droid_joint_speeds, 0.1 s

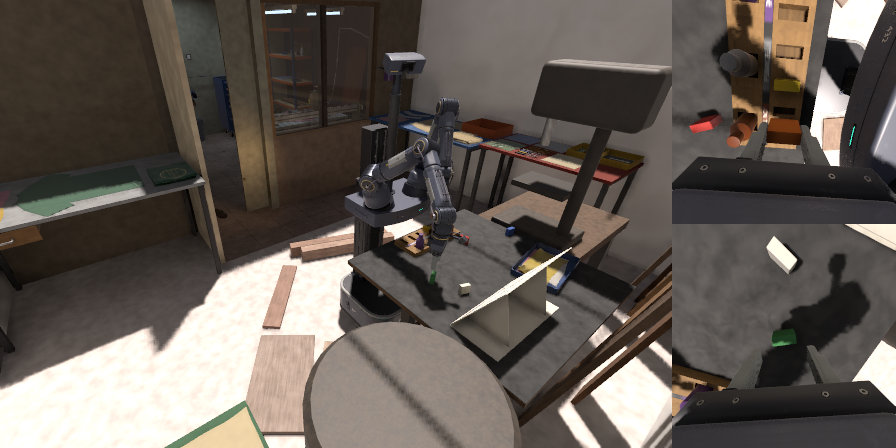R joints -25 59 -56 80 31 57 -54, 555 -266 905, 0 0 -100, 44 -90 0, 62. L joints -54 34 -22 130 -9 30 -47, 288 50 917, 0 1 -100, -100 0 0, 43. Torso joints 546. Base. Camera 1235 -1257 1759, -70 50 -51, 58 82 0

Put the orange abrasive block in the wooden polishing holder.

[0.15, 0.15, 0.15, 0.03, 0.07, -0.23, -0.06, 0.44, 0.15, 0.37, 0.07, 0.02, 0.01, -0.40, -0.01, 0.65, 0.000, 0.000, 0.000, 0.00]
